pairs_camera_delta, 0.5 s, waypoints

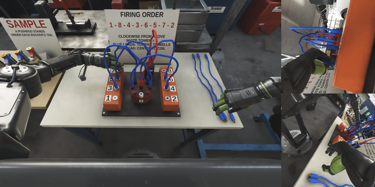R 353 74 492, 0 54 84, -100 1 0, 40, tips 15 19 124, 24 75 126, 6 75 125, -10 40 66, -21 39 60. L -112 -150 648, 78 0 62, -61 -19 77, 0, tips 10 -52 119, 24 -52 124, 6 -56 126, -10 -43 55, -22 -42 50. Base. Head 0 57. Camera 1428, 0 -54 -84

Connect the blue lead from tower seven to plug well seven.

R: position x=+0 y=-1 z=+1 rotation rx=-0.1 ry=+0.0 rz=+0.0 grip=+1 thumb thumb_x=+0 thumb_y=-1 thumb_z=+0 index index_x=+0 index_y=+0 index_z=+0 middle middle_x=+0 middle_y=+0 middle_z=+0 ring ring_x=+0 ring_y=+0 ring_z=-1 little little_x=+0 little_y=+0 little_z=+0 | L: position x=-1 y=+2 z=+1 rotation rx=+0.0 ry=-0.5 rz=+0.6 thumb thumb_x=+11 thumb_y=-32 thumb_z=-23 index index_x=-6 index_y=+20 index_z=-10 middle middle_x=-2 middle_y=+23 middle_z=-15 ring ring_x=+0 ring_y=+1 ring_z=+0 little little_x=+0 little_y=+0 little_z=+0 | base forward=+0 left=+0 turn_left=+0.0
